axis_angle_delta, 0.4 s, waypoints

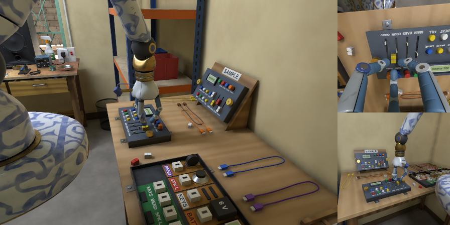R 421 208 68, 0 1 -100, 57 82 1, 21, tips 0 -19 147, 16 9 147, -16 9 147. Base. Camera 269 -465 426, 30 85 -43, 95 -32 1

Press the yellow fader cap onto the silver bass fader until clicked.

position: -0.2 0.1 -1.9; gripper: 2.2; thumb: 0.0 0.0 0.0; index: 0.0 0.0 0.0; middle: 0.0 0.0 0.0
base: 0.0 0.0 0.0
